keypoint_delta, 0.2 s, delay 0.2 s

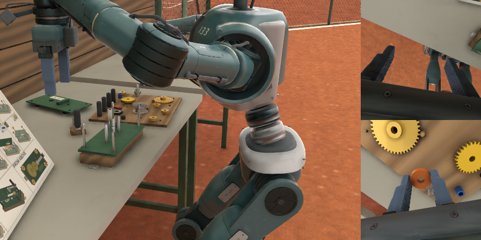R -130 475 1699, 0 100 0, -68 1 -73, 31. L -247 242 849, 0 100 0, 6 0 100, 80. Base. Camera 559, 1 35 94, 100 -2 0

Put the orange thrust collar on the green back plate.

R491435439499500488503499511 L500500500 B500500500
